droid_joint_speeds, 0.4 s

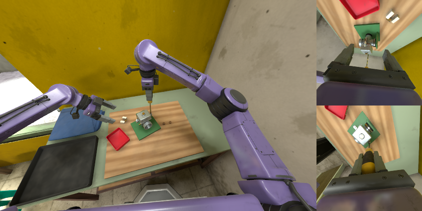R joints 95 7 107 69 -38 -139 -150, 532 13 272, 0 0 -100, 100 -8 0, 30. L joints 107 73 74 110 -33 -73 -34, 487 213 198, 9 -64 -76, 99 15 0, 85. Torso joints 683. Base. Camera 129 -5 638, 67 -5 -74, -7 -100 0

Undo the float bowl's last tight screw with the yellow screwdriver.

[0.28, 0.06, -0.39, 0.02, 0.08, 0.42, 1.48, 1.00, 0.00, 0.00, 0.00, 0.00, 0.00, 0.00, -0.01, 0.09, 0.002, 0.000, 0.000, 0.000]
